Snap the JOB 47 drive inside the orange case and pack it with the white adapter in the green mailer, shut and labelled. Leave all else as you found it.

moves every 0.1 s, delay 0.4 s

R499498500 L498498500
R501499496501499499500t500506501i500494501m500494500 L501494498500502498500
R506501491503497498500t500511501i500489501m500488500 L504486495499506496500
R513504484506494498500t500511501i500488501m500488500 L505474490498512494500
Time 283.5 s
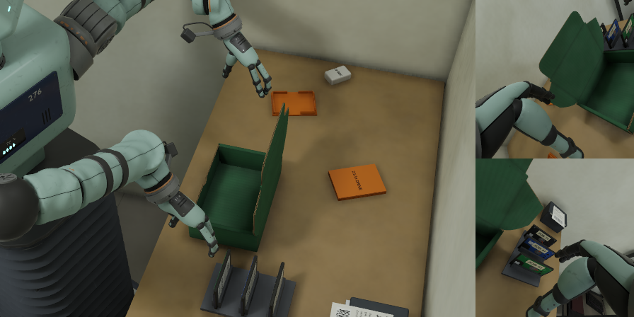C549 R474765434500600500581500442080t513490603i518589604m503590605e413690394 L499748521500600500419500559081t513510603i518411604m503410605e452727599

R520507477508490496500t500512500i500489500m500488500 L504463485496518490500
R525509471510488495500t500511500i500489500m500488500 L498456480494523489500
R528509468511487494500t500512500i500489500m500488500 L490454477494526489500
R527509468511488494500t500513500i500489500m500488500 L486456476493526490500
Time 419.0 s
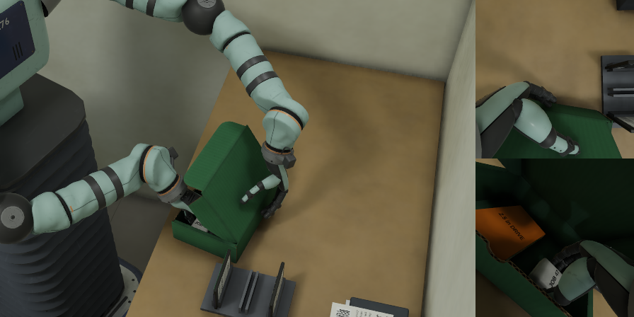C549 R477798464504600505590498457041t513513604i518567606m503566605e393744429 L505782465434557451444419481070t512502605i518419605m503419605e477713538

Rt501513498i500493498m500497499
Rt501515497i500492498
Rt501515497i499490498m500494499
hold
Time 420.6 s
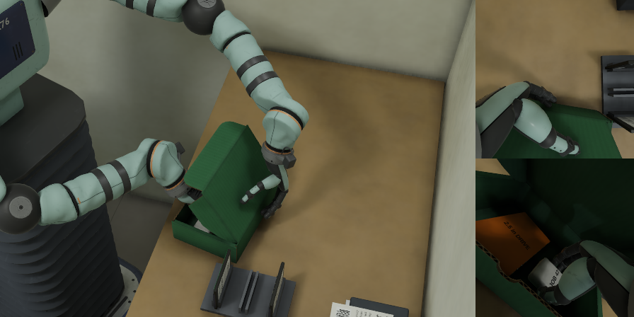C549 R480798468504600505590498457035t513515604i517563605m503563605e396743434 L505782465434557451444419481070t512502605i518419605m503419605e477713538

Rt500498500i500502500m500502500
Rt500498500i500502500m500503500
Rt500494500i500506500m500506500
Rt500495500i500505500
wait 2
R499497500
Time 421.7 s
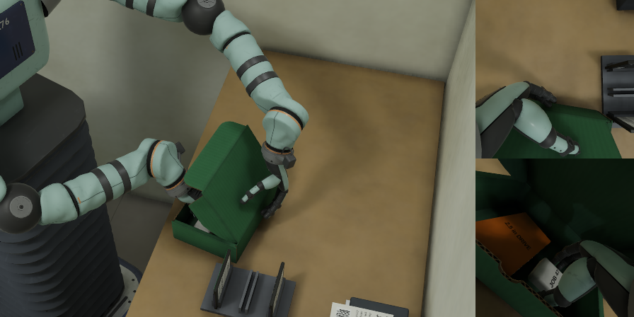C549 R480798468505600505590498457050t512508604i517570605m503570606e396743434 L505782465434557451444419481070t512502605i518419605m503419605e477713538

R496480500493499485500t500504500i500496500m500495500e493504490
R494479502490498480500t500506500i500493500m500492500e491505490
R489481505491498480500i500489500m500489500e489508492
R482482509493497483500t500504500i500495500m500494500e487510493
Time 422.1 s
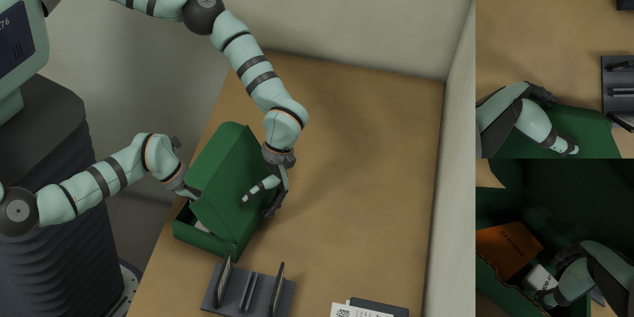C549 R480791468515599501590487457044t513512605i517569605m504569606e394744431 L505782465434557451444419481070t512502605i518419605m503419605e477713538

R475485513495497489500t500504500i500494500m500495500e486511496
R471487516497498494500t500504500e486512500
R470485519497499493500t500501500i500499500m500499500e487513504
R472480521496500490500t500504499i500496499m500498499e489513507
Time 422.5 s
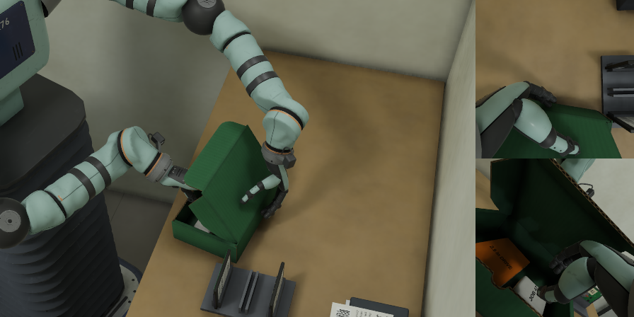C549 R477782470542590489583457464029t513517605i517559606m503559606e389747427 L505783465434557451444419481070t512502605i518419605m503419605e477713538

R483474518493499483500t500502500i501500500m500499500e495507507
R494470513490499476500e502500505
R502474511489500474500i500501500e508497508
R506480510489502473500e510497513
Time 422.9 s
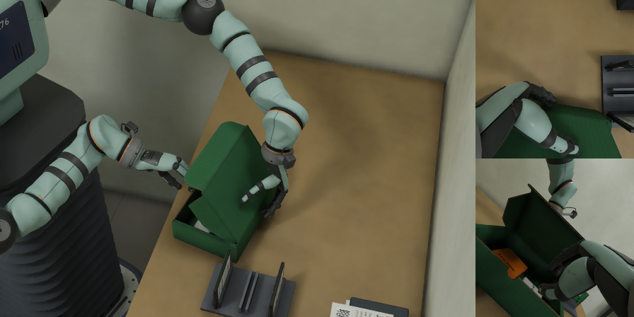C549 R466777477551585486579447468024t513520605i517557605m503557606e384752427 L505782465434557451444419481070t512502605i518419605m503419605e477713538

R508485509489503473500e510498518
R509488509489503474500e510498522
R507492507491502479500
R504494505493502486500
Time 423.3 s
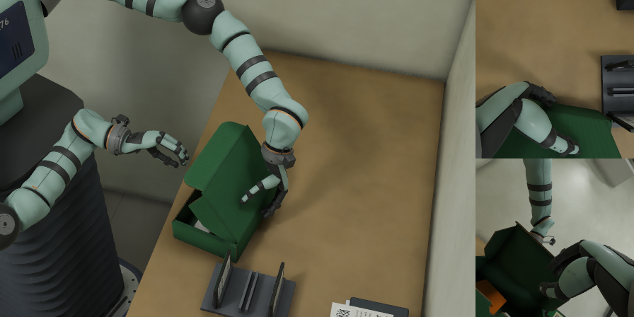C549 R466764483579555474551416479022t513522605i518556605m503556606e385753432 L505783465434557451444419481070t512502605i518419605m503419605e477713537

R502496502496501493500
hold
hold
hold
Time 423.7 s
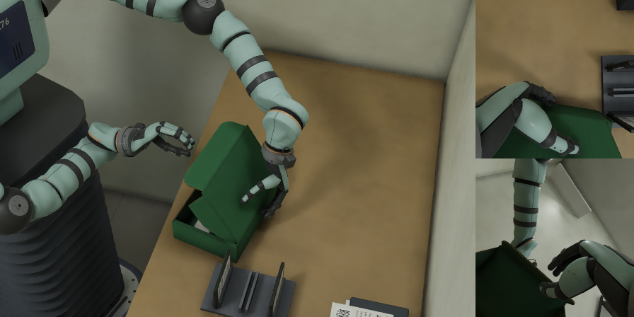C549 R470759486591523465521403491022t513522605i518556605m503556606e388753441 L505782465434557451444419481070t512502605i518419605m503419605e477713537

R504499497500501498500 L497498500
R511498495499501497500 L496498500500501500500
R513498494499500498500
R513498493499500498500
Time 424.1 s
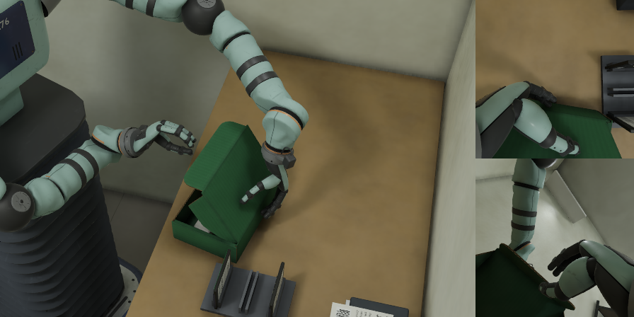C549 R470759486591521465519402492022t513522605i518556605m503556606e388753441 L505782465434557451444419481070t512502605i518419605m503419605e477713537

R512497493 Lm500501501
R509497494500500499500
R504498497
hold
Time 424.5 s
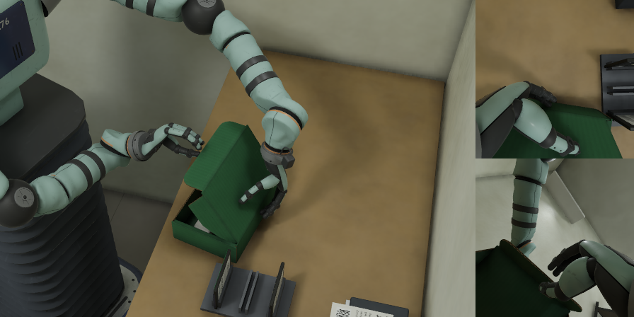C549 R475759484592517464516402493022t513522605i518556605m503556606e390751443 L505782465434557452444419481071t512502605i518419605m504419605e477713538

hold
Rt500503500i500498500m500496500
Rt500505500i500496500m500494500 Lm499501500
Rt500505500
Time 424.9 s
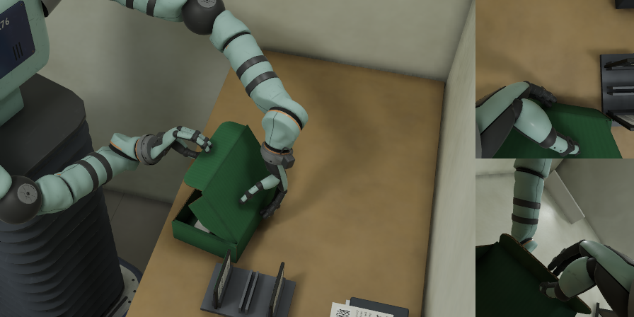C549 R479758482592516464515401493022t513522605i518556605m503556606e392750444 L505782465434557452444419481071t512502605i518419605m504419606e477713538

Rt500505500i500496500m500494499
Rt500505500i500496500m500494500
Rt500505500i500496500m500494500
Rt500505500i500496500m500499500
Rt500505500i500495500m500501499
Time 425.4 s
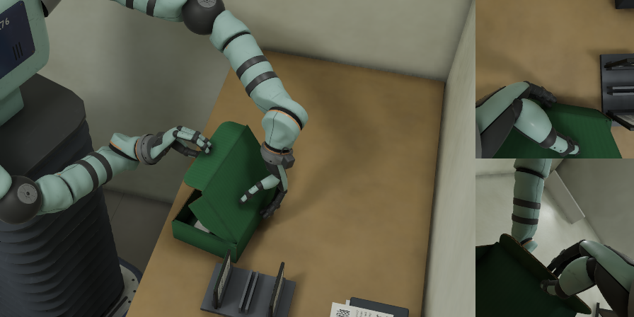C549 R479758482592516464515401493012t513527605i517553605m504550605e392750444 L505782465434557452444419481070t512502605i518419605m503419606e477713538

Rt500505500i500495500
Rt499500500i500495500 Lm500501499
Rt500504499i500498499m500499500
Rt501511496i500494497m500496499
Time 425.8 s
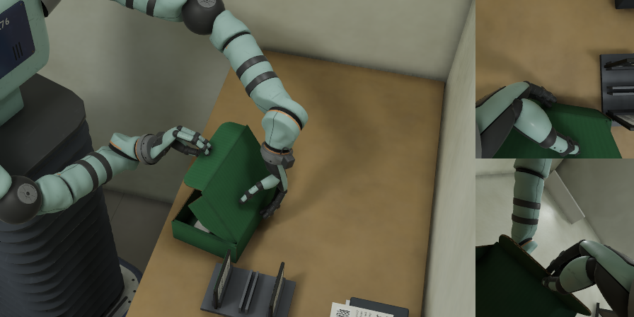C549 R479758482592516464515401493003t513532605i517548605m503547605e392750444 L505782465434557452444419481070t512502605i518419605m503419606e477713538

Rt502518492i499490495m500494498
Rt502520491i499488494m500494497
Ri499488495
Rt502518492 Lm500500501
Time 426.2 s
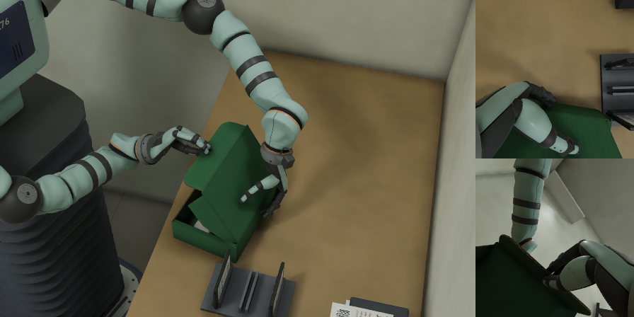C549 R479758482592516464515401493000t513533605i518546605m503547605e392750444 L505782465434557452444419481070t512502605i518419605m503419605e477713538

hold
hold
R498501500500500499500t503527486i498482491m501491496 L498499500500500499500
R498504500t505534479i498477487m501488494 L497499501
R498507500 L497499501500501499500
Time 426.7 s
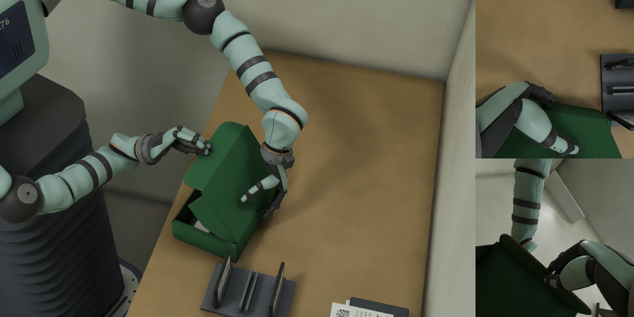C549 R479758482592516464515401493000t513535604i518545605m503546605e392750444 L505782465434557452444419481070t512502605i518419605m504419605e477713538

R498508500t505534478 L497499500
R498510499500500502500 L497499500500501499500m499501500
R498511498501500503500t505527485i499483491m503489495 L497499500500501499500m498501500
R498510498502500504500t501510496i500493497m501496498 L498499500500501499500
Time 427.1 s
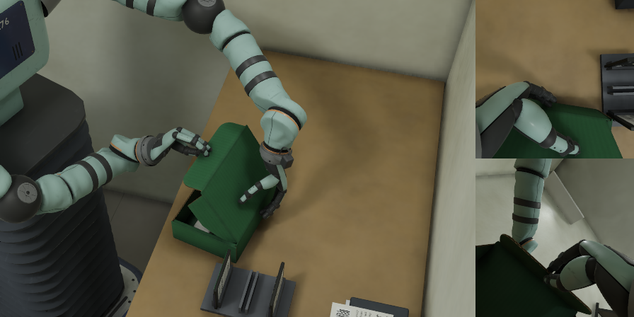C549 R479760482592515464513401493000t513535604i518545605m502546605e391750445 L505783465434558452443420482070t512502605i518419605m504419605e477713538

R499509498503500504500t500499500i500501500m500499500e501500499 L498500500500501499500m497502500
R500509498504498506500t499499500m499500500e501499494 Lm497503500
R500508498504496507500 L498500500501501499500m497503500
R498506498504495507500t500503499i500500499m500499500
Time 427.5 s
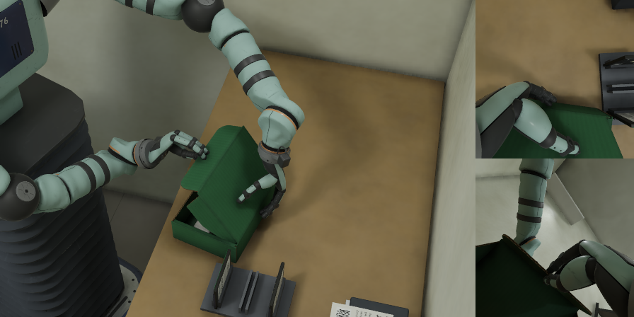C549 R477763483592516463515401494000t513534604i518546605m502548605e390752446 L504782465435559453440421483071t512502605i518419605m505417605e477712539

R496506498504494507500t500503498i500502499m500500499 L496498501500501498500m497502500
R496506499504494509500t500496498i500509500m501504499 L496498501500502497500
R496506500505494511500t501494498i500508500m501503498 L496499501500502497500
R496507499505495511500i500505501m503503499 L497499501500502497500
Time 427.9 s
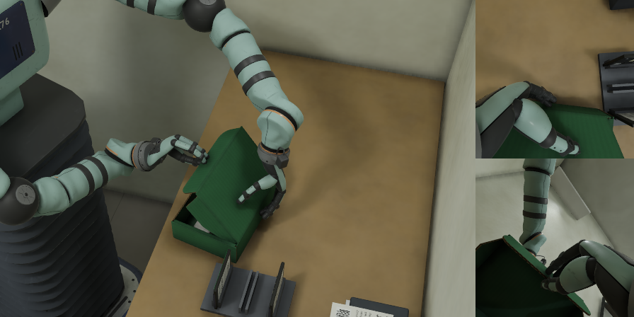C549 R477767483592525469523403490009t512528606i517547605m501553606e390752443 L504783465435561454439423484070t512502605i518419605m504419605e477712539

R496507499504495511500t501497501 L496499501500503496500
R497508499505495511500t500499501 L496499501500503495500m499502501
R498508500505495512500m502500501e502492486 L496499501500503495500
R498508499504495512500 L496499501500502495500
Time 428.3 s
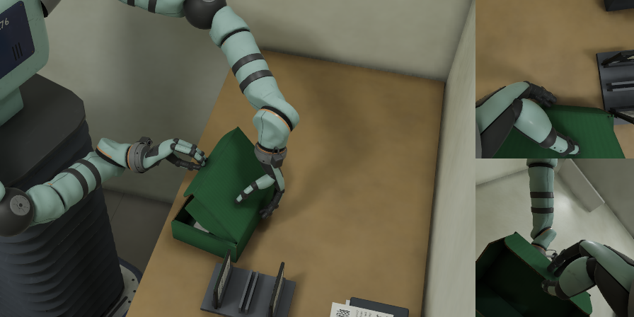C549 R475771483589540479538408487019t513524604i517555605m502557604e389751436 L503783465437564456434426487070t512502605i518419605m502420605e478711541

R498508499504495511500t500503500i500498500m500500501 L496500500501502495500m500502500
R500506498504495510500m499498501 L496500500501502495500
R502503497503495508500t500505500i500495500m499498501 L496500500500502495500m500501500
R503502497502497506500t500505500m499497501 L496500500500501495500
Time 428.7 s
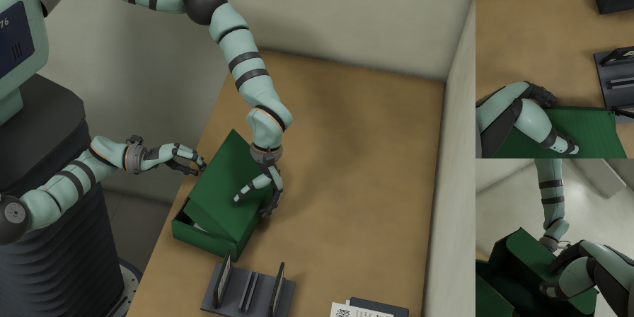C549 R474774484583554487552416485020t513523605i517555605m504557604e389749432 L503783465440568458429431490070t512502605i518419605m502419606e478710543

R503501497501499504500t500505500i500494500m500498501 L497500500501501496500
R505499497t500505500i500494500m500498501 L497500500501501497500
R506497496t500505500i500494500m500498502 L497500500501500497500
R505498497t500505500i500494500m499499502 L497500500500500498500
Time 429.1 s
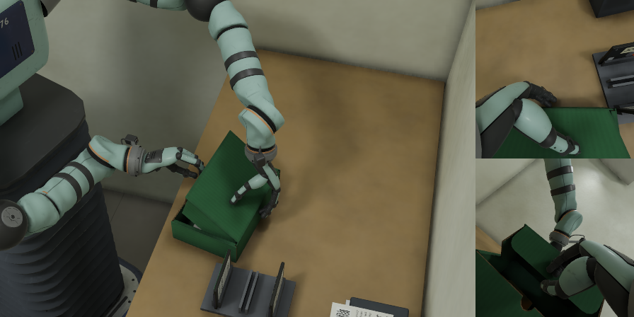C549 R474777484575566496565425485011t513527605i517551606m504552604e390746427 L502784466445574460422438492070t513502605i518419605m503420605e479709545

Rt500505500m499499502 L498501500t498499500
Rt500504500m499499502
Rm500498502
Rt501511496i500492497m500501500
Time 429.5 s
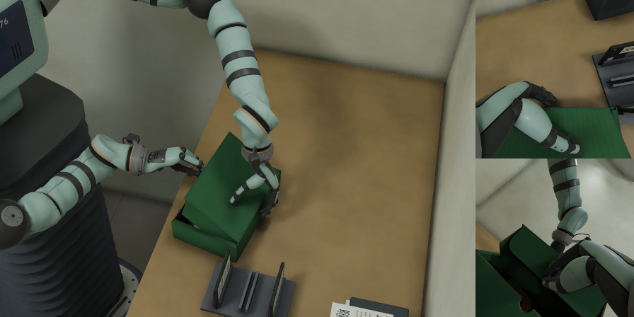C549 R475777483575567496565426485000t513532605i517545606m504545603e390745426 L502784466448576461420441492071t514503605i518419605m504419606e479708545

Rt500506498i500496499m500503501 Lt497498500
hold
Rt500505499i499496499m500503502
hold
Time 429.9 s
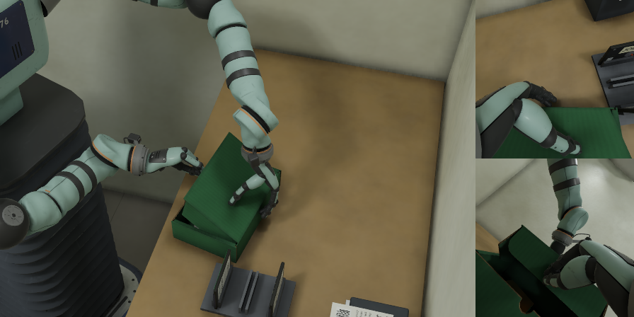C549 R476777483574567496566426485000t513535605i518543606m504540604e391745426 L502784466448576461420441492071t514503605i518419605m504419605e479708545

Rt500505499 Lt497497500
Rt500504498i500497499
Lt496497500
hold
Rt500506499 Lm499501500
Rt501506499i499496499 Lm499501499
R501501498 L497500501501500498500
